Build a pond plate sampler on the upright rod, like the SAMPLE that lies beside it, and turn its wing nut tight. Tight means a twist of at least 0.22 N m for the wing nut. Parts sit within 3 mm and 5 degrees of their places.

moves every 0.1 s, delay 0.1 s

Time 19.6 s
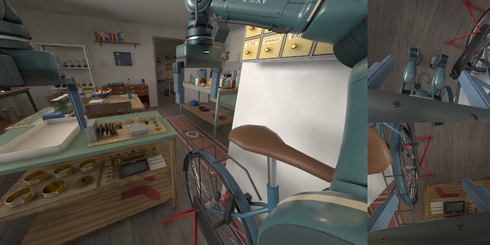C523 R507520341499600500415500447110e571487306 L434526302501600500584499554110e409486232 E468523

hold
R500498500 L500498500
R500492500e500492500 L500492500e500492500
R500484500e500483500 L500484500e500483500
R500477500e500477500 L500477500e500477500
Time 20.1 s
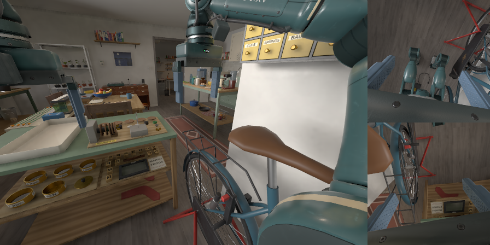C523 R507519341499600500415500447110e571486306 L434526302501600500584499554110e409486232 E468523

R500473500e498476499 L500473500e501477501
R500473500e498477499 L500473500e501478501
R500477500e500479500 L500477500e501479500
R500481500e501480500 L500481500e500479500
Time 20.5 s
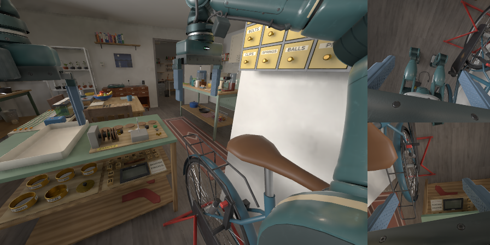C523 R508518341499600500415500447110e570487305 L434524301501600500584499554110e410487233 E468523

R500481500e501479500 L500481500e500479500
R500479500e500479500 L500479500e499479500
R500479500e500479500 L500479500e500479500
R500482500e501480501 L500482500e499480500
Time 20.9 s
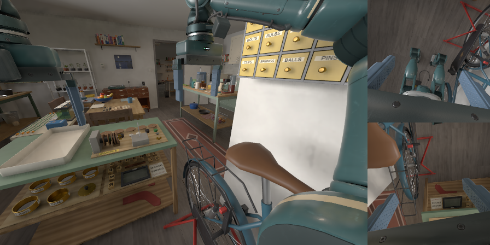C523 R508518341499600500415500447110e570487305 L434524302501600500584499554110e410487233 E468523

R500489500e502484501 L500489500e498483499
hold
hold
R500500500
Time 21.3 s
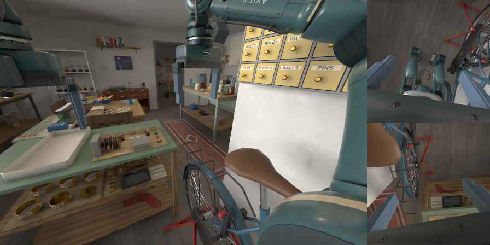C523 R507520341499600500415500447110e571486306 L434526301501600500584499554110e409486232 E468523

hold
hold
B502501500
B509506499
B521513498
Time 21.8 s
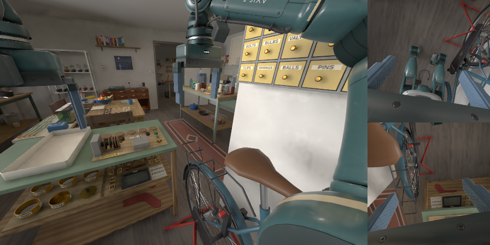C523 R507520341499600500415500447110e571487306 L434526302501600500584499554110e409486232 E468523

B533520498
B543526497
B549530496
B554532496
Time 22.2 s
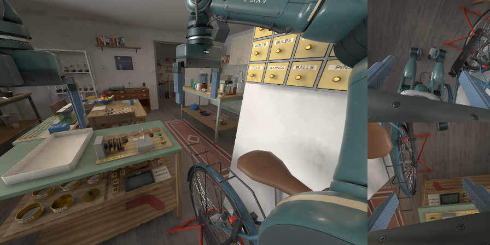C523 R507520341499600500415499447110e571487306 L434526302500600500584500554110e409486232 E468523

B555533496
B554533496
B550531496
B544527497
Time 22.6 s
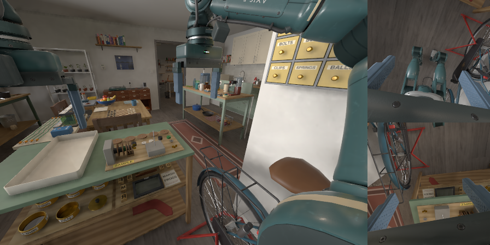C523 R507520341499600500415500447110e571486305 L434526301501600500584499554110e410486232 E468523

B535521498
B524515498
B513508499
B506502499
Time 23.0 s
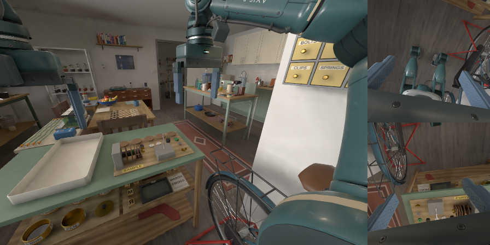C523 R508520341500600500415500447110e571486305 L434526301501600500584499554110e409486232 E468523

B509498499
B519496497
B532495495
B542494494
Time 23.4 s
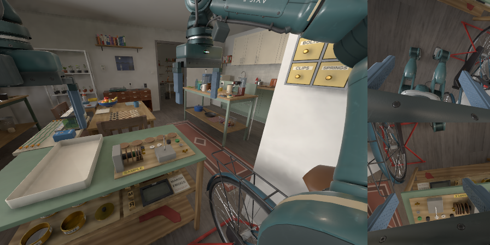C523 R507519341499600501415500447110e570487308 L434526302500600501584499554110e408486235 E468523

B550493493
B557492491
B562491490
B566490490
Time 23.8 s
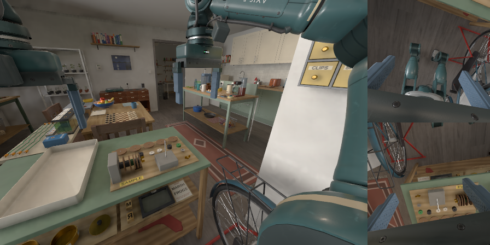C523 R507520341499600500415500447110e569487309 L434526302500600500584499554110e408486236 E468523

B569489490
B570489489
B569489489
B567490490
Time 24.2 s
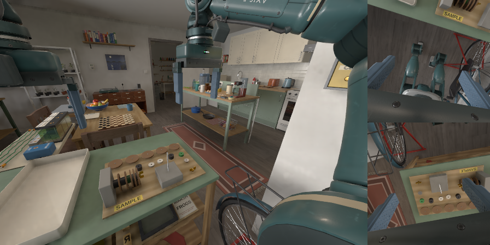C523 R507520341499600500415500447110e571486306 L434526301501600500584499554110e409486232 E468523

B563491491
B557492491
B550492492
B542493494
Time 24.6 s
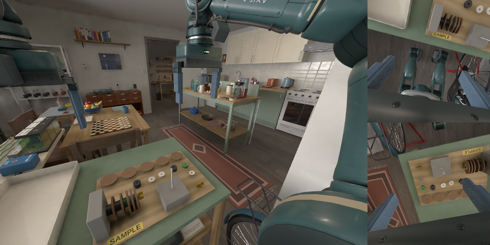C523 R507520341499600500415500447110e570486307 L434526301501600500584499554110e409486235 E468523

B532495495
B522497496
B512498498
hold
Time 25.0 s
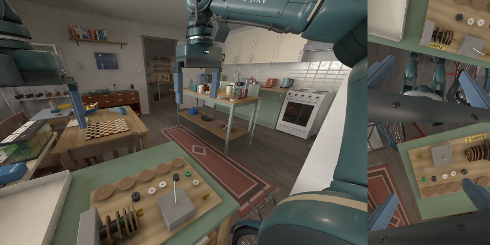C523 R507520341499600500415500447110e571486305 L434526301501600500584499554110e410486232 E468523

hold
hold
hold
hold
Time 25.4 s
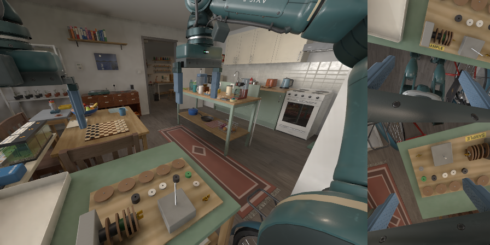C523 R507520341499600500415500447110e571486306 L434526302501600500584499554110e409486233 E468523

hold
hold
E501502
E508519
E520546
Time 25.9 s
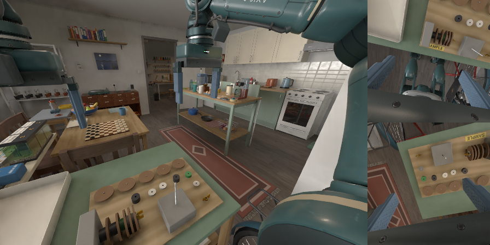C523 R508520341499600500415500447110e571486305 L434526302501600500584499554110e409486233 E468523

E533574
E538587
E534577
hold
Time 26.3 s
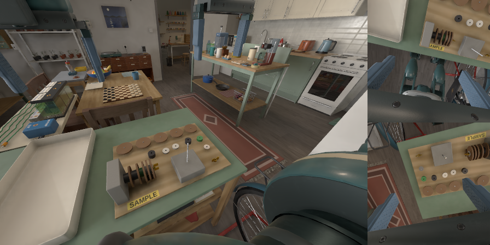C540 R522514341499600500409500458110e580481298 L444520311501600500590499543110e410480246 E475539

hold
hold
hold
hold
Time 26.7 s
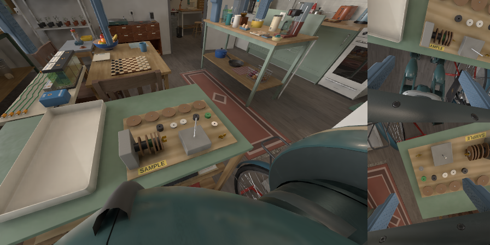C547 R528511341499600500407500463110e583478295 L448518315501600500592499538110e411478252 E478546

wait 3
R502500500500501500500
R506499501500503501500
R512499501500505502500
R518498501501507503500
R524499501501509504500
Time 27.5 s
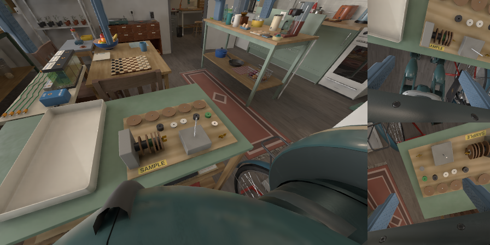C547 R531511341498600500405498468110e587480293 L448518315501600500592499538110e411478252 E478546

R528499501500512506500e523509488
R532501501499514507500e526512486
R535504500499515508500e529517486
R536508499498515509500e532523486
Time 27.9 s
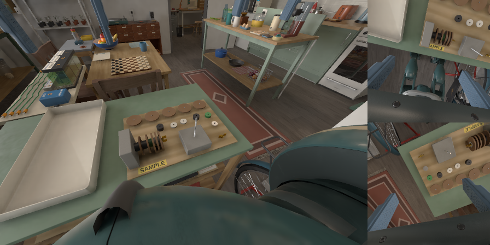C547 R541511342490599501402490482110e595483290 L448518315501600500592499538110e411478252 E478546

R536511498497516510500e532526486
R535513498497517510500e531529487
R533514498498517509500e528531488
R531515500499517508500e525532489
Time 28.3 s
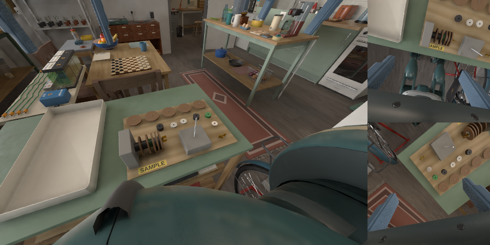C547 R556515341476597502403476506110e608494284 L448518315501600500592499538110e411478252 E478546

R527517501499517507500e522533491
R523519502499516507500e519535494
R517521504498515507500
R511522505497514507500
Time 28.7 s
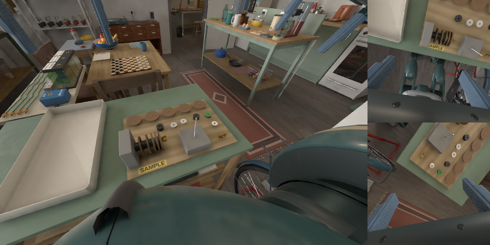C547 R569523342465593508412464532110e620512280 L448518315501600500592499538110e411478252 E478546

R503522507497512507500
R497521508498511507500
R493518510499510505500e502534514
R488514512500510504500e499531518
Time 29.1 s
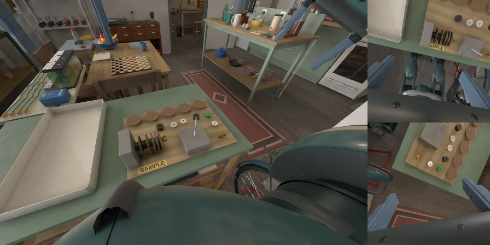C547 R570531344458590511422458546110e622524283 L448518315501600500592499538110e411478252 E478546

R482512513500509503500e494527522
R472514512496507504500e490525526
R462520508490504506500e487521529 Le499499500
R454524503486501506500e485516530
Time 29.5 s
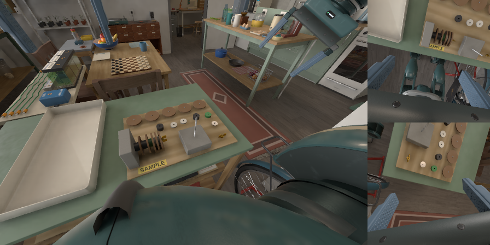C547 R563537349454588514431455557110e620536292 L448518315501600500592499538110e411478252 E478546

R450523498484500505500e483513530
R450520495484499503500e481509529
R453517492486499500500e481503527
R455515490487499498500e480500525
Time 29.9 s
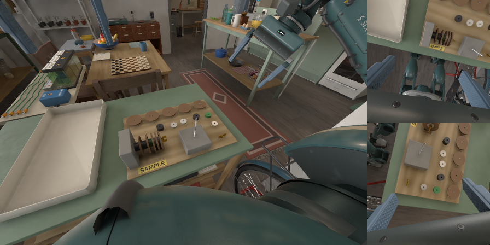C547 R543547349448586496434464566110e612541304 L448518315501600500592499538110e411478252 E478546

R458513488488499497500e479498524
R462512487490499496500e479496522
R467511487492499495500e481493519
R471509487493499494500e482492517
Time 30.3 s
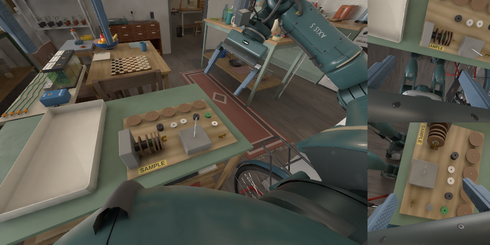C547 R525553344453586480432479570110e603541315 L448518315501600500592499538110e411478252 E478546

R476508488494500493500e483492515
R480507489495500494500e485492512 Le499499500
R483506490496500494500e487491509
R486505491497501495500e490492507
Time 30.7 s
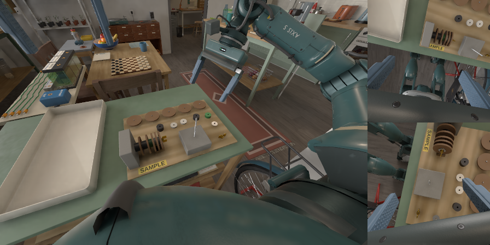C547 R514557339461588472430492571110e596538321 L448518315501600500592499538110e411478252 E478546

R490504493498501496500e491495506
R493503495498500497500e494496504
R496503497499500498500e495497503
R498501499e498498501
